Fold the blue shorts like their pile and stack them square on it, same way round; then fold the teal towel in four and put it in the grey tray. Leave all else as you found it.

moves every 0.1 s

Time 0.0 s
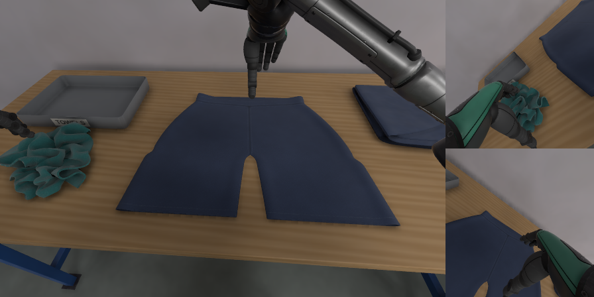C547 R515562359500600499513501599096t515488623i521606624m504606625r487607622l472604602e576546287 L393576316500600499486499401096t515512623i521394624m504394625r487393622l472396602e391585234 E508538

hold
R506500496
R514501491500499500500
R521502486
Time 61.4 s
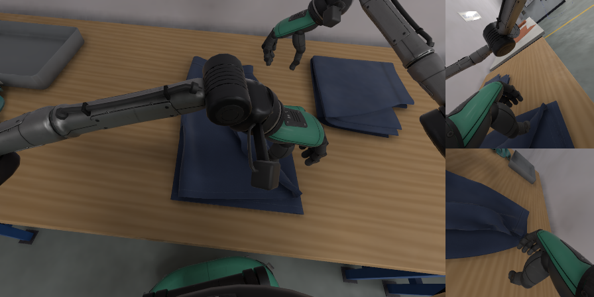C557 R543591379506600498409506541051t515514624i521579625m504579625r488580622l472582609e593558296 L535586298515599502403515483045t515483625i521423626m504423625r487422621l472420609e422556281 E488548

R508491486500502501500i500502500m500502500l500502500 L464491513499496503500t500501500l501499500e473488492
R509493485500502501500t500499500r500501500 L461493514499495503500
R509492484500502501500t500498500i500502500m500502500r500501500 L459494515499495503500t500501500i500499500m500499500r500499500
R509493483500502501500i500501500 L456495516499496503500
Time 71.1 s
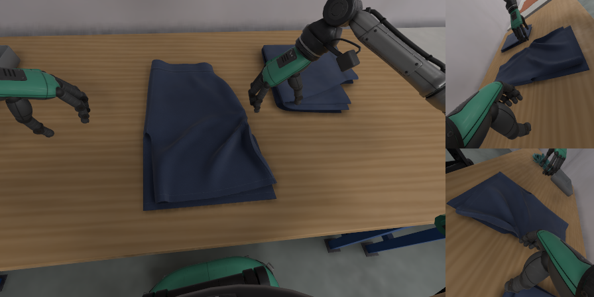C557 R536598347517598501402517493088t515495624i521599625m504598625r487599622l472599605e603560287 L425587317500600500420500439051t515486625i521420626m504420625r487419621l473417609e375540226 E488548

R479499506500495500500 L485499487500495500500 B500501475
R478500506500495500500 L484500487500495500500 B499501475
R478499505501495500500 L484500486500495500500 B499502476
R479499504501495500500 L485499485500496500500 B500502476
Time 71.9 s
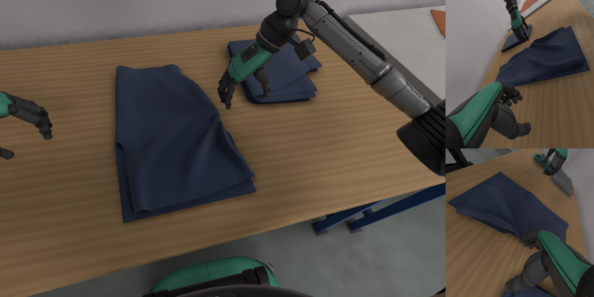C557 R517598351518598503404518479088t515495624i521599625m504598625r487599622l472599605e586563297 L411587305500600501430500429051t515486625i521420626m504420625r487419621l473417609e374532207 E488548

R480499501501496501500 L488500485500496500500 B500502478
R481499502501496501500 L488500486500496500500 B500502479
R481500503500496500500 L488500487499496500500 B500501480
R483500501500496500500 L490500488499496500500 B500501480
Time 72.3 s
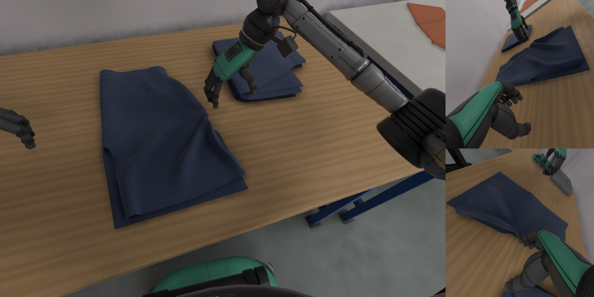C557 R509598352517598505405518473088t515495624i521599625m504598625r487599622l472599605e580563301 L406587299500600500435500424051t515486625i521420626m504420625r487419621l473417609e376527200 E488548

R485500500500496500500 L491499488500497500500 B499501481
R485499500500497500500 L491500488500497500500 B499501483
R485499500500497500500e490496505 L492499489500497500500 B500501485
R487499500500497500500 L493500490500497500500 B500501486
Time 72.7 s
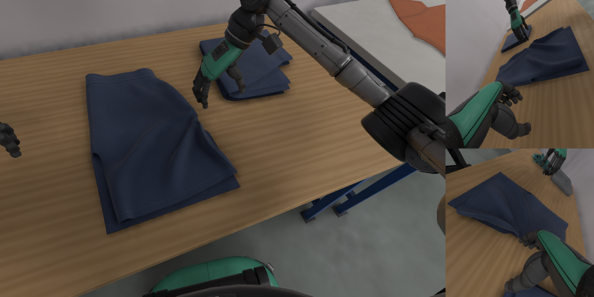C557 R503598352517598505407518468088t515495624i521599625m504598625r487599622l472599605e574562303 L403587295500600500438500421051t515486625i521420626m504420625r487419621l473417609e377524196 E488548

R489500501500497500500 L493500492500497500500 B500500487
R490500500 L494499492500498500500 B500500488
R492500500500498500500 L496499493500498500500 B500501490
R493499500 L497500494 B500501492
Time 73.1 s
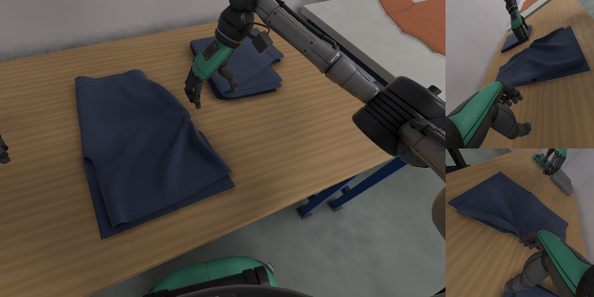C557 R498598352517598506408518464088t515495624i521599625m504598625r487599622l472599605e570561305 L400587291500600500441500419051t515486625i521420626m504420625r487419621l473417609e379521191 E488548

R493499499501499500500 L496500495500499500500 B500500494
R496500499 L497500497500499500500 B499500495
R499500500500499501500 L500499498
R499500500 L500499498
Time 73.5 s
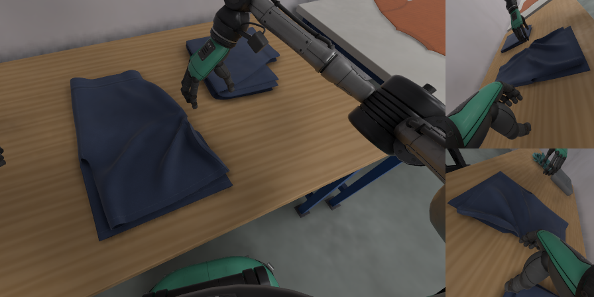C557 R496598352517598507409518464088t515495624i521599625m504598625r487599622l472599605e569561305 L399587289500600500443500418051t515486625i521420626m504420625r487419621l473417609e380520189 E488548

hold
hold
hold
hold
hold
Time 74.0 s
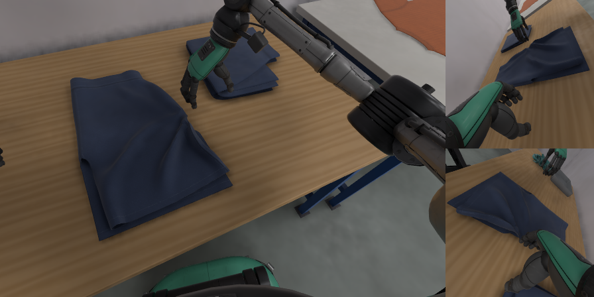C557 R496598352516599507409517463088t515495624i521599625m504598625r487599622l472599605e568561305 L399587289500600500443500418051t515486625i521420626m504420625r487419621l473417609e380520189 E488548

E512496
E532490
E548484
E547485
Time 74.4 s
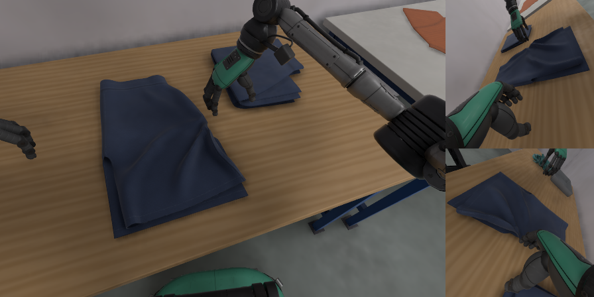C555 R511599351517599505405517475088t515495624i521599625m504598625r487599622l472599605e577562295 L407588301500600500432500426051t515486625i521420626m504420625r487419621l473417609e376521204 E496545

hold
hold
hold
hold
hold
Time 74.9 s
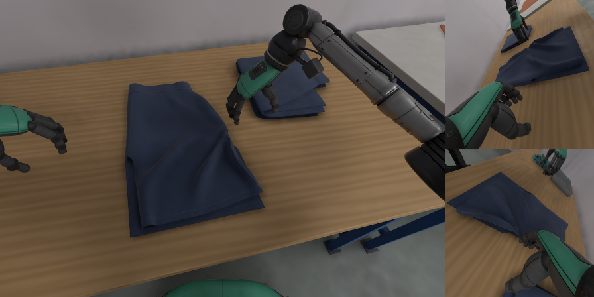C554 R521599350517599503403517482088t515495624i521599625m504598625r487599622l472599605e582562289 L413588308500600500427500432051t515486625i521420626m504420625r487419621l473417609e374522214 E500544

hold
hold
R492495493500503500500i500499500
R483491485500506499500t500501500r500499500l500499500
R476489480500509498500
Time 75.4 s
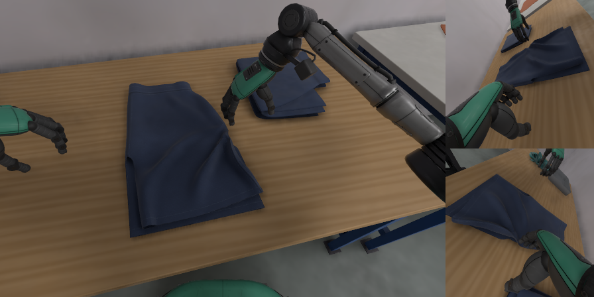C554 R516597345518598502402518488087t515496624i521598625m504598625r487599622l472598605e582563288 L413588308500600500427500432051t515486625i521420626m504420625r487419621l473417609e374522214 E500544

R473489477500511498500i500499500l500499500
R472490475500512499500m500499500
R472492475500512499500m500499500r500499500
R472496476500512498500l501498501
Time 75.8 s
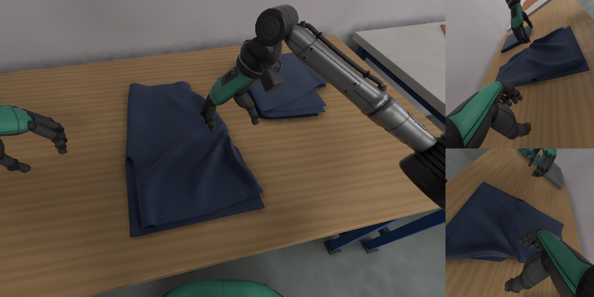C554 R504593335521598499402521506086t515496624i521597625m504598625r487598622l472598605e581565288 L413588308500600500427500432051t515486625i521420626m504420625r487419621l473417609e374522214 E500544

R473499477499512498500r500499500l500500501
R476503479499512499500t500505501i500497500m500499500
R480505481500511499500t500501500i500499500m500499500r500499500
R484506485500510499500t500505500i500498500m500499500
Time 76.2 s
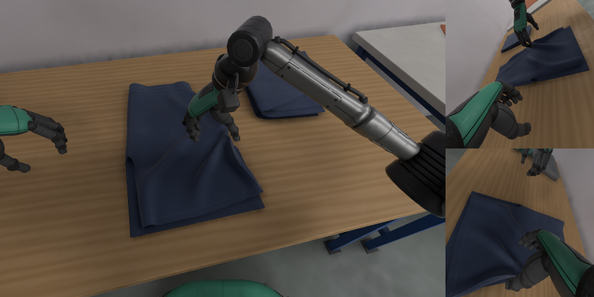C554 R494594326523597495405523522082t515499625i521595625m504597625r487597622l472598606e578567288 L413588308500600500427500432051t515486625i521420626m504420625r487419621l473417609e374522214 E500544

R488507488500508499500t500499499i500501500m500499500
R496513491
R505518494
R510520495500500500500t500499500
